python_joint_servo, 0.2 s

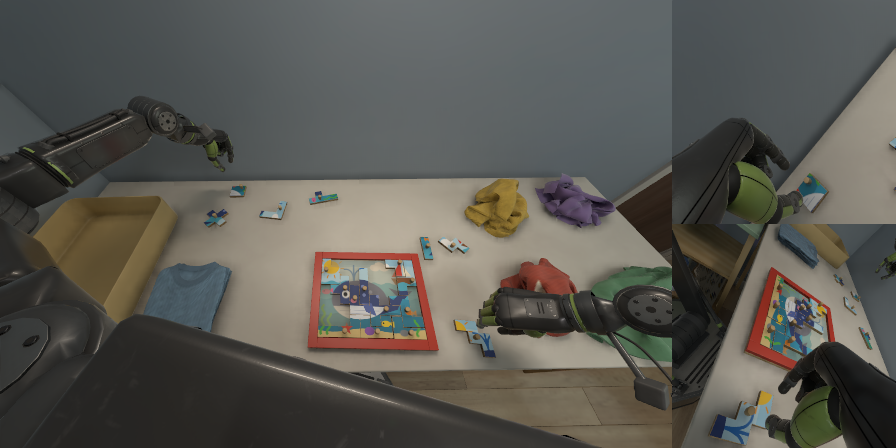R joints 93 91 -119 125 112 -49 -72, 271 -282 89, 2 1 -100, 3 100 1, 14, tips 15 26 124, 15 68 126, 7 44 74, -10 40 66, -22 39 59. L joints 76 73 -80 82 82 -50 7, 544 472 165, -1 1 -100, -100 6 1, 15, tips 15 -26 125, 15 -67 126, 6 -44 74, -10 -40 66, -22 -39 59. Torso joints 406. Base. Camera 92 17 605, 57 14 -81, 24 -97 0
right.servo_j([1.625, 1.591, -2.084, 2.187, 1.952, -0.860, -1.253])
right.gripper.move(0.014)
right.move_thumb(0.015, 0.026, 0.124)
right.move_index(0.015, 0.068, 0.126)
right.move_middle(0.007, 0.044, 0.074)
right.move_ring(-0.010, 0.040, 0.066)
right.move_little(-0.022, 0.039, 0.059)
left.servo_j([1.334, 1.276, -1.400, 1.434, 1.429, -0.870, 0.125])
left.gripper.move(0.015)
left.move_thumb(0.015, -0.026, 0.125)
left.move_index(0.015, -0.067, 0.126)
left.move_middle(0.006, -0.044, 0.074)
left.move_ring(-0.010, -0.040, 0.066)
left.move_little(-0.022, -0.039, 0.059)
torso.move(0.406)
base.move(0.000, 0.000, 0.000)

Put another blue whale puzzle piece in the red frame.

right.servo_j([1.561, 1.556, -2.125, 2.151, 1.946, -0.782, -1.302])
right.move_index(0.015, 0.068, 0.125)
right.move_little(-0.021, 0.039, 0.059)
left.servo_j([1.280, 1.221, -1.405, 1.329, 1.455, -0.805, 0.064])
left.move_index(0.015, -0.068, 0.126)
left.move_little(-0.021, -0.039, 0.059)
